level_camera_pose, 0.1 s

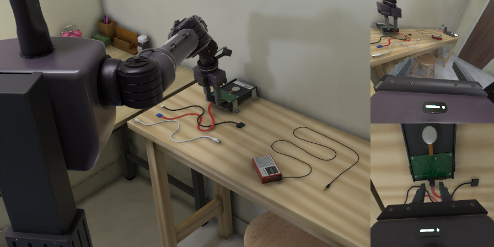R -8 1080 1811, 6 100 6, 69 0 -72, 35. L -398 1041 1590, 97 16 -17, -15 -15 -98, 110. Camera 1879, -5 54 84, 100 10 0
R498770703506600506569500428035 L400760648597516483485485402110

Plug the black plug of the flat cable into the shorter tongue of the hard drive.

R497762701506600506569500428070 L400760648597517483485485402110
